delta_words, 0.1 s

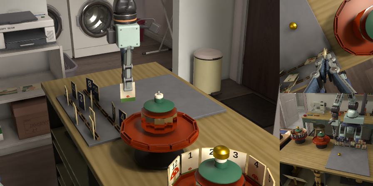R -48 416 1012, -1 100 0, 23 0 -97, 2. Base. Camera 582, -1 40 92, 100 3 0

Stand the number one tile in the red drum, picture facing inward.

R right 11 down 1 near 14 ccw 9 close 2 B500500500
